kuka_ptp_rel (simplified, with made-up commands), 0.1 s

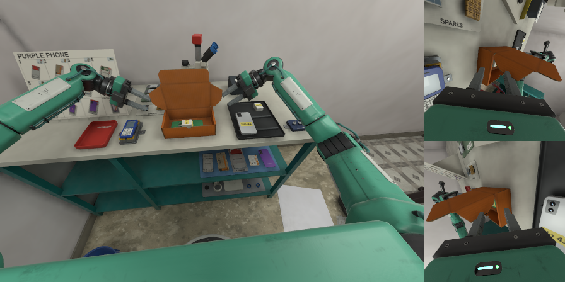R joints 63 34 -42 79 -74 83 36, 689 -138 120, -1 82 -57, 1 -57 -82, 46. L joints 84 49 -79 76 -44 72 21, 689 221 120, 0 -82 -57, 1 -57 82, 46. Torso joints 495. Base. Camera 134 -8 464, 67 -7 -74, -10 -99 0

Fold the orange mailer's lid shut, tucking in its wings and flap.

R: PTP_REL {A1 -0.36, A2 0.05, A3 -0.12, A4 1.57, A5 -0.44, A6 -0.81, A7 0.73}
R: GRIP(47.2)
L: PTP_REL {A1 0.64, A2 0.37, A3 -1.22, A4 1.69, A5 0.42, A6 -1.48, A7 0.28}
L: GRIP(47.1)
